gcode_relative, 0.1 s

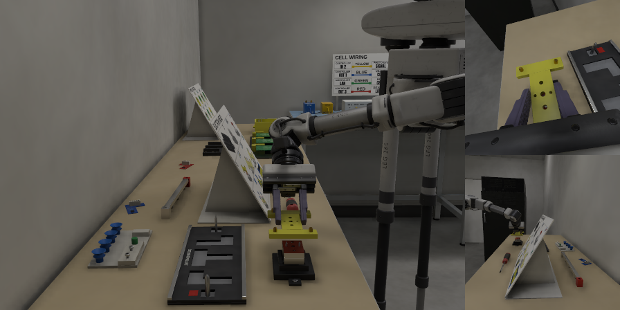R 790 44 105, 52 56 -64, 74 -68 0, 40. Base. Camera 1457 671 436, -62 -75 -21, -77 64 -2

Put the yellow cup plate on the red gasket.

G91 G1 X0.6 Y1.3 Z-6.7 A0.0 B0.0 C0.0 S29.7
